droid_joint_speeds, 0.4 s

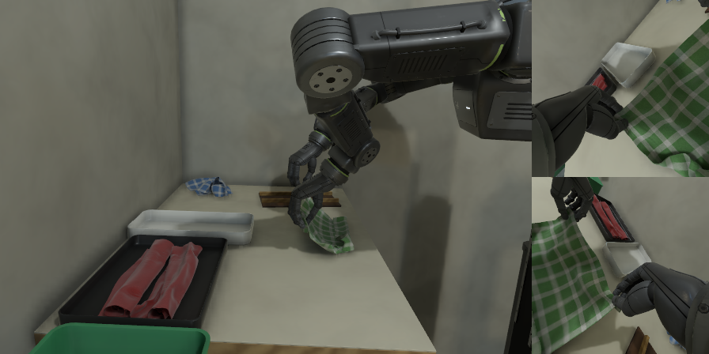R joints 72 54 -100 116 44 -42 38, 471 -132 107, 3 -2 -100, 75 66 1, 0, tips 14 37 102, 17 49 105, 4 47 104, -11 43 103, -23 45 92. L joints 88 22 -128 121 32 -80 125, 421 70 78, 0 4 -100, -99 -14 0, 0, tips 14 -38 102, 18 -49 105, 4 -47 104, -11 -45 102, -23 -47 92. Torso joints 835. Base. Camera 286 868 373, 27 -93 -24, -96 -28 2

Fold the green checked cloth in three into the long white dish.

[0.12, 0.06, 0.12, 0.15, 0.10, -0.20, 0.13, 1.00, 0.000, 0.000, 0.000, 0.000, 0.000, 0.000, 0.000, 0.000, 0.000, 0.000, 0.000, 0.000, 0.000, 0.000, 0.000, 0.26, 0.16, 0.03, 0.14, 0.05, 0.17, -0.29, 1.00, 0.000, 0.000, 0.000, 0.000, 0.000, 0.000, 0.000, 0.000, 0.000, 0.000, 0.000, 0.000, 0.000, 0.000, 0.000, -0.001, 0.000, 0.000, 0.000]
